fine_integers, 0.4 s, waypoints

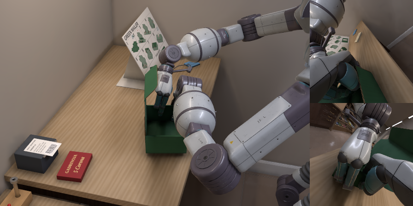R 669 -61 46, 14 26 -96, -9 97 25, 0, tips 17 46 151, 26 68 152, 9 57 78. L 610 -77 27, 33 6 -94, -18 98 0, 3, tips 22 -45 153, 29 -69 154, 6 -68 154. Base. Camera 327 1342 1028, 21 -81 -54, -97 -26 1
66947,-6115,4607,-1028,29637,3823,0,1715,4580,15105,2626,6833,15245,895,5684,7798,60996,-7684,2727,-2469,27866,381,343,2199,-4452,15336,2944,-6865,15436,631,-6806,15401,0,0,0

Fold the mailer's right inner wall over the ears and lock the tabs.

66837,-10097,4461,1160,29629,3845,14,2426,6715,14403,2832,5153,14551,901,5561,7906,60798,-10824,2843,-324,27947,-22,0,2459,-7012,14370,2901,-5240,14767,674,-6056,15026,-1,-8,-6
